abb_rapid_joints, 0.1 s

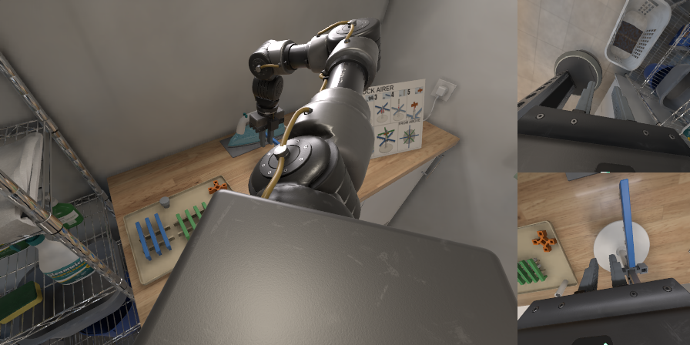R joints 60 103 -79 89 -71 7 -62, 231 -730 1090, 0 0 -100, -65 -76 0, 21. L joints 88 26 -114 128 -71 -16 69, 371 189 1025, 0 0 -100, 87 -50 0, 32. Torso joints 928. Head -74 46. Camera 71 -78 1625, 19 -67 -72, -96 -28 0
T_ROB_R: MoveAbsJ [59.8,102.7,-79.0,88.8,-71.4,6.7,-61.8], vmax, fine, tool0;
T_ROB_R: g_MoveTo 21.0;
T_ROB_L: MoveAbsJ [88.0,26.4,-114.0,128.0,-71.1,-16.3,69.4], vmax, fine, tool0;
T_ROB_L: g_MoveTo 31.7;
Set_torso [927.7];
Set_head [-74.0,45.9];

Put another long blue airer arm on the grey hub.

T_ROB_R: MoveAbsJ [59.5,98.3,-79.4,96.6,-69.9,2.1,-50.6], vmax, fine, tool0;
Set_head [-73.9,45.9];
